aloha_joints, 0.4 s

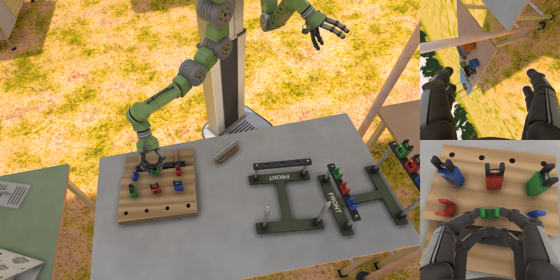R joints 86 0 62 34 56 -94 59, 230 -735 76, 47 -25 -85, -47 -88 0, 28, tips 19 -22 146, 18 22 146, -18 5 141, -18 -6 141. L joints -25 -47 62 131 101 127 145, 406 194 313, 73 26 -63, -66 4 -75, 126, tips 18 74 147, 18 -74 147, -18 -74 147, -18 74 147. Torso joints 743. Base. Camera 914 -895 1139, -48 33 -81, 66 74 -9
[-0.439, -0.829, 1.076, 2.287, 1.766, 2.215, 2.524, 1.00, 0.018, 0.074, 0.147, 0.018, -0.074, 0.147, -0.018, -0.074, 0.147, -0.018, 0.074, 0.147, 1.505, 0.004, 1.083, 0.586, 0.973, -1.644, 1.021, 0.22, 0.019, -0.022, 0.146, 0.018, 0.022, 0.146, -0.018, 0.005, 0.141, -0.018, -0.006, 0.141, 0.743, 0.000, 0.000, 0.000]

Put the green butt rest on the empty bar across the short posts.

[-0.437, -0.828, 1.075, 2.286, 1.768, 2.214, 2.524, 1.00, 0.018, 0.074, 0.147, 0.018, -0.074, 0.147, -0.018, -0.074, 0.147, -0.018, 0.074, 0.147, 1.411, -0.129, 1.280, 0.648, 0.975, -1.753, 1.212, 0.11, 0.019, 0.003, 0.135, 0.018, -0.012, 0.130, -0.018, -0.010, 0.133, -0.018, 0.009, 0.133, 0.743, 0.000, 0.000, 0.000]
